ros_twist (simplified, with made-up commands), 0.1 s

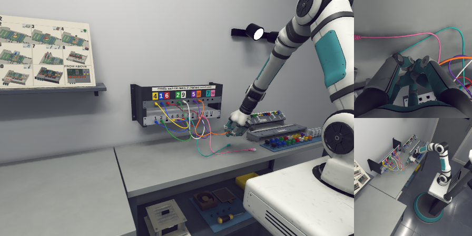R 607 -127 959, 33 17 -93, 81 44 38, 11, tips 0 6 130, -15 6 112, 8 11 144, -12 17 147, 21 8 88. Base. Camera -106 509 1308, 88 -40 -27, -41 -91 2

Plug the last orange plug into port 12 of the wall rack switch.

twist: {linear: {x: -0.037, y: 0.000, z: -0.036}, angular: {x: 0.20, y: 0.18, z: -0.23}}
gripper: {position: 0.000}
thumb: {thumb_x: 0.000, thumb_y: 0.000, thumb_z: 0.000}
index: {index_x: 0.000, index_y: 0.000, index_z: 0.000}
middle: {middle_x: 0.000, middle_y: 0.000, middle_z: 0.000}
ring: {ring_x: 0.000, ring_y: 0.000, ring_z: 0.000}
little: {little_x: 0.000, little_y: 0.000, little_z: 0.000}
cmd_vel: {linear: {x: 0.000, y: 0.000}, angular: {z: 0.00}}
